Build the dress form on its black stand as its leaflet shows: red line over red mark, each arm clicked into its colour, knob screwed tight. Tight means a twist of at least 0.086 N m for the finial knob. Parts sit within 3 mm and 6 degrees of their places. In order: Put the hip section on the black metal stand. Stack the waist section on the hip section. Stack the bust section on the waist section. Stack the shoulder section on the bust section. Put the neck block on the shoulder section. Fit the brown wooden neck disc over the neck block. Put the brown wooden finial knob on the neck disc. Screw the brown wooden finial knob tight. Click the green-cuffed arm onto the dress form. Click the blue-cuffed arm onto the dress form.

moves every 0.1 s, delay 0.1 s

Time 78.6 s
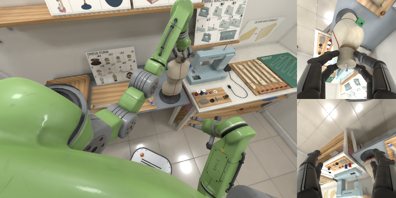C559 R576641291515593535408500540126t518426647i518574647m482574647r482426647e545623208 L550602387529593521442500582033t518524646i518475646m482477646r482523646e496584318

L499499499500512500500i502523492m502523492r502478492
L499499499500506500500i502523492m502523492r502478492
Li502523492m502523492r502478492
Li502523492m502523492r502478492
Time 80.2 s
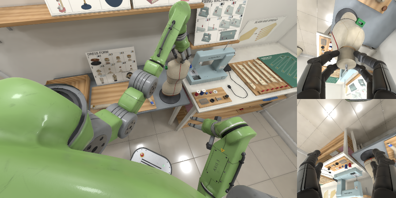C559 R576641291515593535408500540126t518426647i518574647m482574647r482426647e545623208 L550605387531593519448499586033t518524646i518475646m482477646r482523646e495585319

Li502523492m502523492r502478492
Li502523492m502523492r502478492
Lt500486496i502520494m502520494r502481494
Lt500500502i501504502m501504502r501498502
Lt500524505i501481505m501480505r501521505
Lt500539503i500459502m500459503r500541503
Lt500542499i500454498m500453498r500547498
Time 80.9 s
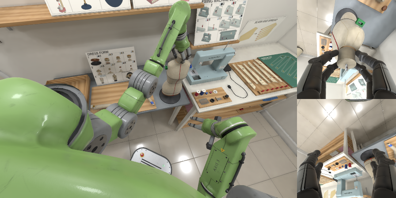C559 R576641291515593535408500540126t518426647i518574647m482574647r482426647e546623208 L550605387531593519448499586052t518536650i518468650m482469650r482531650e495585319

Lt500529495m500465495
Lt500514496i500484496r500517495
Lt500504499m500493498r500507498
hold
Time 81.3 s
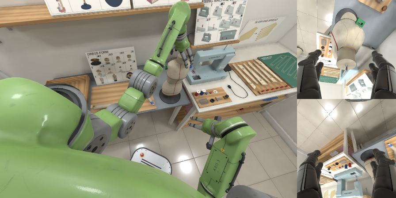C559 R576641291515593534408500540126t518426647i518574647m482574647r482426647e545623207 L550605387531593519448499586126t518573647i518428647m482428647r482572647e495585318

Lt500501500
hold
L499494499
L499483499
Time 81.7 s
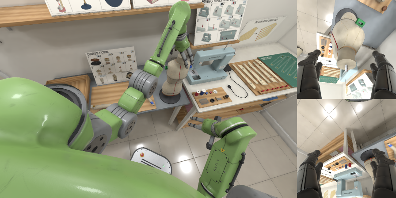C559 R576641291515593535408500540126t518426647i518574647m482574647r482426647e545623207 L550605387531593519448499586126t518574647i518427647m482426647r482574647e495585318

L495478496501500501500t500494500i500505500m500506500r500494500
L487480490504501502500t500489500i500511500m500511500r500488500
L477494484506501504500t500488500i500512500m500511500r500489500
L469513480508501505500t500491499i500511499m500511499r500489499
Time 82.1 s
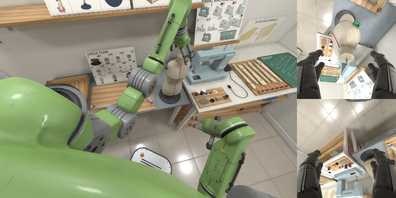C559 R576641291515593534408500540126t518426647i518574647m482574647r482426647e545623207 L546597384529593523449495586116t518566647i518434647m482434647r482566647e494582317

L465529480508502506500t500494500i500511500m500511500r500489500
L464536483507502506500t500495500i500511500m500511500r500489500
L464538488505502506500t500495500i500512500m500512500r500488500
L464540492503503506500t500494500i500512499m500511499r500488499
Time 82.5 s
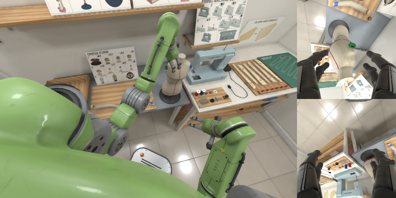C559 R576641291515593535408500540126t518426647i518574647m482574647r482426647e546623208 L532609378523592533452481586094t518557647i518447647m482447647r482553647e487597306

L465541496502503505500t500492499i500512493m500511494r500488494
L466542497501503505500t500491500i500512488m500512489r500488489
L467542499501503505500t500491499i500508489m500509489r500491489
L467541501501503504500t500491495m500504493r500496493
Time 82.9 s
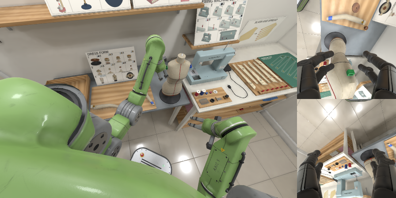C559 R576641291515593534408500540126t518426647i518574647m482574647r482426647e546623208 L517627376517592535458475587068t518548646i518464638m482462639r482537639e479612298

L468541502501503504500t500491492i500502496m500503495r500497495
L469542503501502504500t500491488
L470542505501503505500t500495494
L470542507500503505500t500497495r500500499
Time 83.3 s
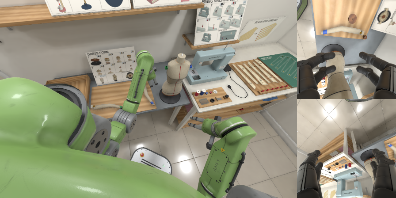C559 R576641291515593535408500540126t518426647i518574647m482574647r482426647e546623208 L503646378514592536463472588053t518536637i518467633m482467633r482533633e472623293

L471542510498503505500t500498499i500501500m500501500r500499500
L472542512495503505500t500497501i500506498m500506498r500495498
L473541515492503505500t500501501i500500499m500500499r500501500
L474541517489503505500t500499499i500501500m500501500r500499500
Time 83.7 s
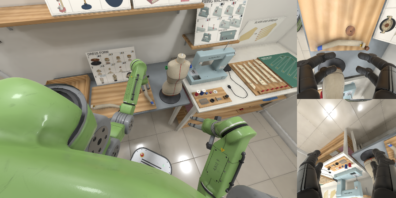C559 R576641292515593535408500540126t518426647i518574647m482574647r482426647e546623208 L491664383509595529470474592048t518533635i518469632m482470632r482530632e468629292

L476541519487503505500t500500497i500497501m500497501r500503501
L477541521485504505500t500499497
L480537519486503505500
L485532514489502504500i500499500m500499500r500501500
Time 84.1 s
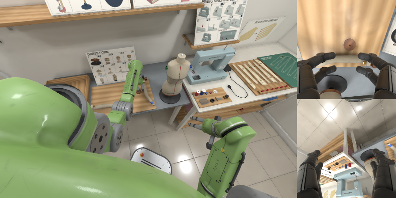C559 R576641291515593535408500540126t518426647i518574647m482574647r482426647e546623208 L480683391503600508476493597049t518533633i518467632m482468632r482532632e467625307

L491524508494501502500
L497512503
Re500499501 L500504499e501505501
Le501505500
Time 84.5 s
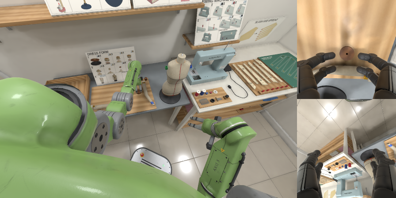C559 R576641291515593534408500540126t518426647i518574647m482574647r482426647e546623207 L477692393500600499478501597050t518533632i518467632m482467632r482533632e467620317

hold
hold
hold
hold
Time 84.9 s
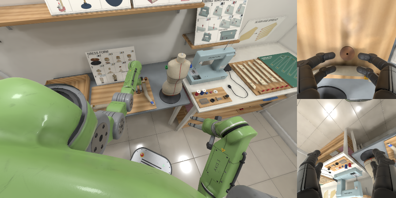C559 R576640291515593534408500540126t518426647i518574647m482574647r482426647e546623207 L477692394500600500478500597050t518533632i518467632m482467632r482533632e467621317

hold
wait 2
L501499499
hold
hold
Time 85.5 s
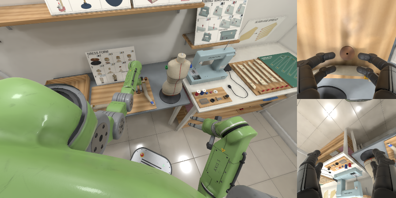C559 R576640291515593534408500540126t518426647i518574647m482574647r482426647e546623207 L477692394500600500478500597050t518533632i518467632m482467632r482533632e467621317

hold
L500509500500501500500
L501520501
L501525501
L500524500
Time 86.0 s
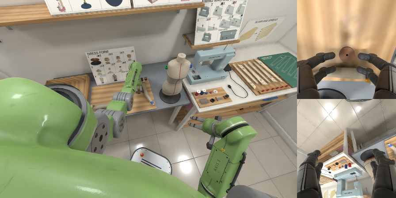C559 R576640291515593535408500540126t518426647i518574647m482574647r482426647e546623207 L477696394500600500478500598050t518533632i518467632m482467632r482533632e467621319

L500519499
L500512498
L500505498
hold
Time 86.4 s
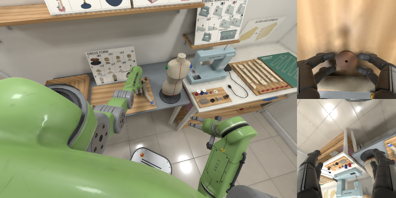C559 R576640291515593534408500540126t518426647i518574647m482574647r482426647e546622207 L477705394500600500478500598050t518533632i518467632m482467632r482533632e468620320

hold
Lt500497498i500503498m500502498r500497498
Lt500495498i500505498m500505498r500495498
hold
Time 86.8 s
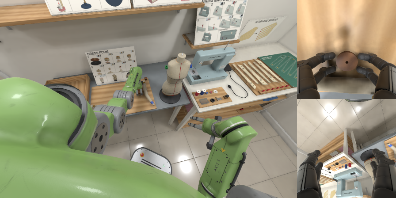C559 R576640291515593534408500540126t518426647i518574647m482574647r482426647e546623207 L477705394500600500478500598047t518531631i518468631m482468631r482532631e468620321

Li500505500m500505500r500495500
L500499499t500495500i500505500m500505500r500495500
Lt500494500i500505500m500505500r500495500
Lt500496500i500505500m500505500r500495500
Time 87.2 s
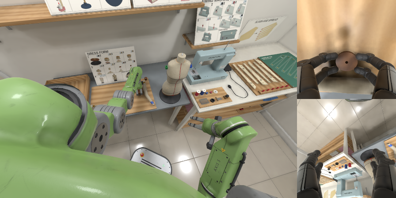C559 R576640291515593535408500540126t518426647i518574647m482574647r482426647e546622207 L477705394500600500478500598037t518526630i518474631m482474631r482526631e468620320

Lt500502500i500501500m500501500r500499500
Lt500500499i500505498m500504498r500497498
Lt500498498i500506497m500506497r500495497
Lt500499499i500504498m500503498r500496498
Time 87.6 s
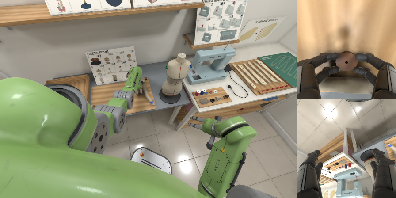C559 R576640291515593535408500540126t518426647i518574647m482574647r482426647e546623207 L477705394500600500478500598035t518526630i518475631m482476630r482525630e468620321

hold
hold
L500488499
L501475499501501500500
L506463495505505499500
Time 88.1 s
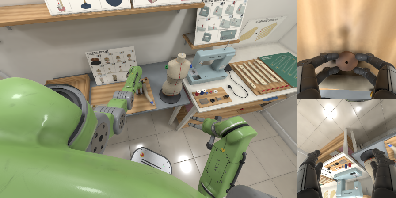C559 R576640291515593534408500540126t518426647i518574647m482574647r482426647e546623207 L477702394500600500479500598035t518526630i518475630m482476630r482525630e468621320

L511456490509509498500t500498500m500503500r500496499
L514452488512511498500t500498499i500504498m500504499r500495498
L516452488513512499500
L517452488513512499500
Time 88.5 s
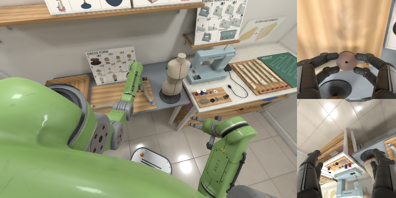C559 R576640291515593534408500540126t518426647i518574647m482574647r482426647e546622207 L482683391504599515491485598035t518526630i518475630m482476630r482525630e467626307

L518451488513513499500
L520451489511513500500
L521450491509513501500
L523450493507513501500
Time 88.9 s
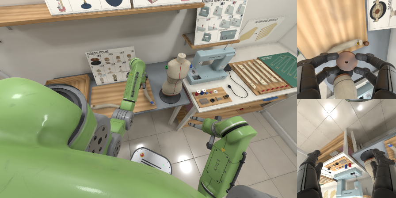C559 R576640291515593534408500540126t518426647i518574647m482574647r482426647e546623208 L491662387508594532509467594035t518526630i518475630m482476630r482525630e468629297

L524450493505513502500
L525451494503513502500
L526451496502513502500
L528452497501513503500
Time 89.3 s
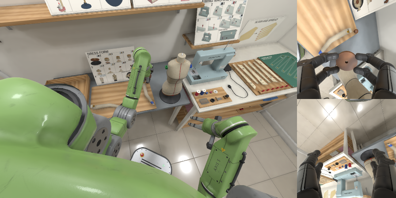C559 R576640291515593534408500540126t518426647i518574647m482574647r482426647e546623208 L501641385512592537528461588035t518526630i518475630m482476630r482525630e472623298

L529452497501513503500
L529453497501513502500t500499500i500503499m500502499r500497499
L530454497501513502500
L532455498501513502500
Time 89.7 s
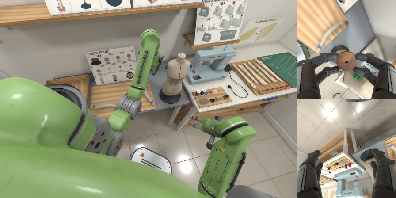C559 R576640291515593534408500540126t518426647i518574647m482574647r482426647e546623208 L514621384516592536546461580035t518526630i518475630m482476630r482525630e478612304

L534456499500513503500
Re500501501 L537459500497513505500e523449515
L539463502494512506500
L538470503491511507500m500503499
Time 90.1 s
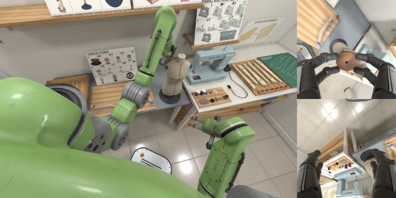C559 R576642291515593535408500540126t518426647i518574647m482574647r482426647e546625208 L529604384516594530563466570035t518526630i518475630m482476630r482525630e487595311

L535478504488510509500t500498499r500496499
L531482505488508509500i500504499m500504499r500495499
L528486505488507508500
L523494504490506506500
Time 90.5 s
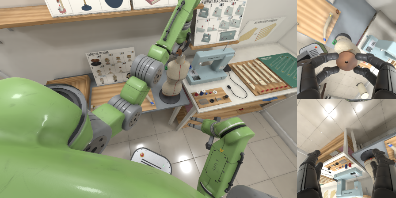C559 R576642291515593535408500540126t518426647i518574647m482574647r482426647e545625207 L544595386506599511576488564035t518526630i518475630m482476630r482525630e499570320

L518501503492505504500r500495498
L511507501495503502500m500504498
L504506500
L499505500500500500500r500496499
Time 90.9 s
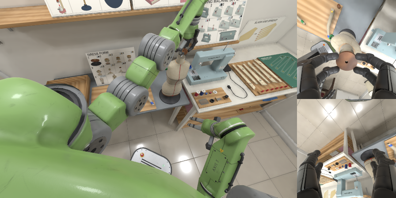C559 R576642291515593535408500540126t518426647i518574647m482574647r482426647e545625207 L550596387500600499580501560035t518526630i518475630m482476630r482525630e507555327

Li500503499m500503499r500497499
L498500499501500499500
hold
hold
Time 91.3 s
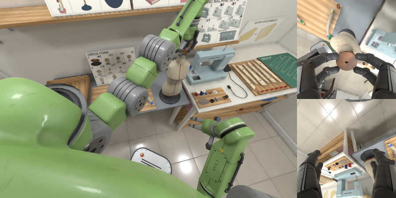C559 R576642291515593535408500540126t518426647i518574647m482574647r482426647e545625207 L551597387500600500580500560035t518526630i518475630m482476630r482525630e507557327

hold
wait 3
L498500498
hold
L498500499
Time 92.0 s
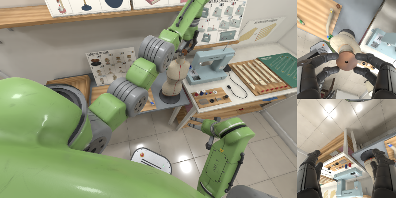C559 R576642291515593535408500540126t518426647i518574647m482574647r482426647e545625207 L550597387500600500580500560035t518526630i518475630m482476630r482525630e507557327

hold
hold
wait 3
L499501498498500503500
L499504497497500505500
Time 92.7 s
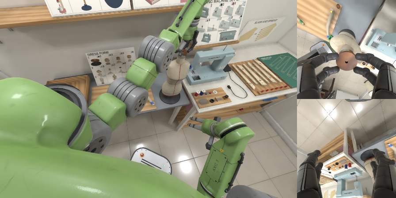C559 R576642291515593535408500540126t518426647i518574647m482574647r482426647e545625207 L550597387500600500580500560035t518526630i518475630m482476630r482525630e507557327

L499507497498500504500
L498511498t500499500
L498510499
L498509499
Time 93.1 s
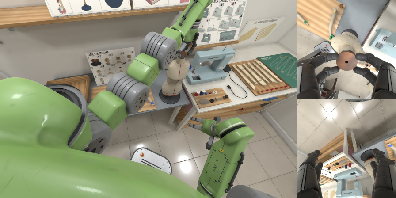C559 R576642291515593535408500540126t518426647i518574647m482574647r482426647e545625207 L550600386495600497580506560035t518526630i518475630m482476630r482525630e508556328

hold
hold
L499500498
hold
Li500502500m500502499
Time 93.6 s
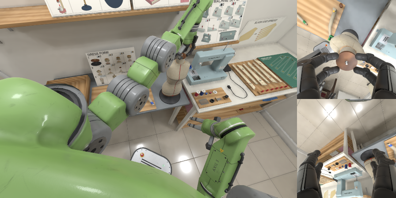C559 R576642291515593535408500540126t518426647i518574647m482574647r482426647e545625207 L550603387495600497580506560035t518526630i518475630m482476630r482525630e509558328

Lt500504505i500497505m500498504r500502504
Lt500519515i500481515m500481515r500518515
Lt500536517i500462517m500461517r500538517
Lt500537511i500456510m500455511r500544511
Lt500530502
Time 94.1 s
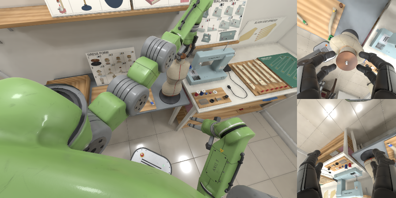C559 R576642291515593535408500540126t518426647i518574647m482574647r482426647e545625207 L550603387495600497580506560070t519544644i518458644m482459644r482541644e509558328

hold
L498499498i500495499m500495499r500506499
hold
L498498498
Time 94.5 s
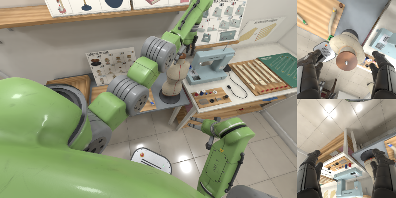C559 R576642291515593535408500540126t518426647i518574647m482574647r482426647e545625207 L550603386495600497580506560126t519574647i518427646m482427647r482573647e509558328

L498489499m500499500
L499479497
L502478485
L504483473
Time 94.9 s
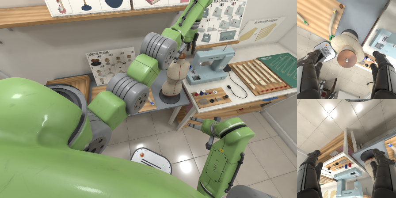C559 R576642291515593534408500540126t518426647i518574647m482574647r482426647e545625207 L550599386495600497580506560126t519574646i518426646m482426647r482574646e508554327

L504491469e500503482
Re501502503 L504496472e500506484
L502500483
hold
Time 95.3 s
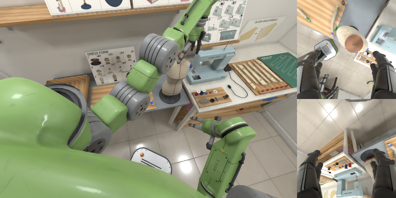C559 R576640291515593535408500540126t518426647i518574647m482574647r482426647e545624208 L552593376495600498580505560126t519574646i518426646m482426647r482574646e508553320

hold
hold
hold
hold
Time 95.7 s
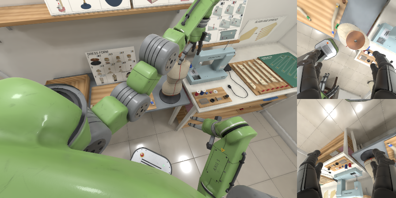C559 R576640291515593534408500540126t518426647i518574647m482574647r482426647e545623208 L553593374495600497580506560126t519574646i518426646m482426647r482574646e508552319

B502499500
B509494500
B519488500
B528482500
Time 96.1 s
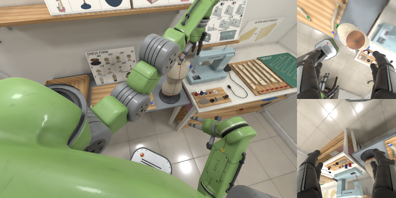C559 R576640292515593535408500540126t518426647i518574647m482574647r482426647e547624209 L553592375495600497580505560126t519574646i518426646m482426647r482574646e510552320

B536477500
B543473500
B548470500
B551468500
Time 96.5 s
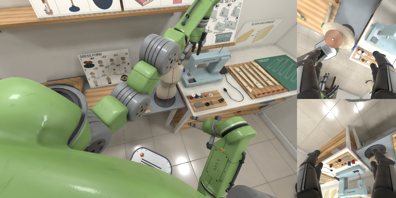C559 R576640292515593535408500540126t518426647i518574647m482574647r482426647e546624208 L553593375495600497580506560126t519574646i518426646m482426647r482574646e509552320

B551467500
B550468499
B547470499
B542474500
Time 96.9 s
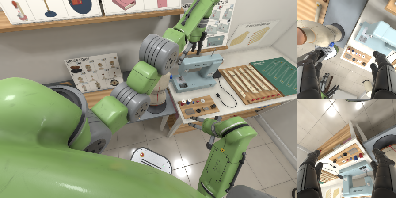C559 R575640291515593534408500540126t518426647i518574647m482574647r482426647e545623207 L553593374495600497580506560126t519574646i518426646m482426647r482574646e508552319

B535478500
B528483500
B519488500
hold
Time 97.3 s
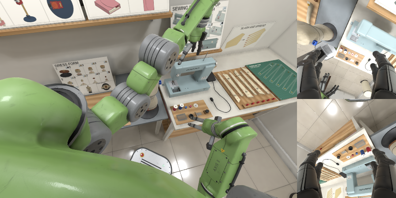C559 R575641290514593534408499540126t518426647i518574647m482574647r482426647e544623206 L552593374495600497580506560126t519574646i518426646m482426647r482574646e506552318

hold
hold
hold
hold
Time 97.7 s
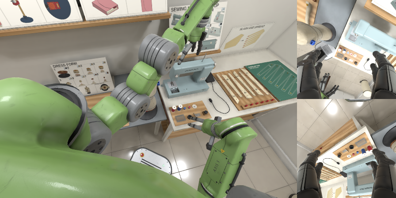C559 R575640291515593535408500540126t518426647i518574647m482574647r482426647e546623208 L553592374495600497580505560126t519574646i518426646m482426647r482574646e508552320

hold
hold
hold
hold
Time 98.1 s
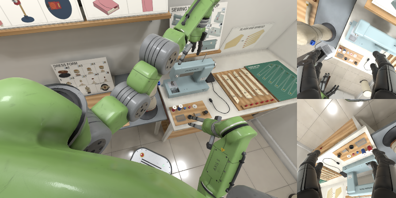C559 R576640291515593534408500540126t518426647i518574647m482574647r482426647e545623208 L553593374495600497580506560126t519574646i518426646m482426647r482574646e508552319

hold
L488497500505495497500t500498500i500502500m500502500r500498500
L477496502509490494500t500492500i500508500m500507500r500492500
L467495503513485490500t500488500i500513500m500512500r500488500
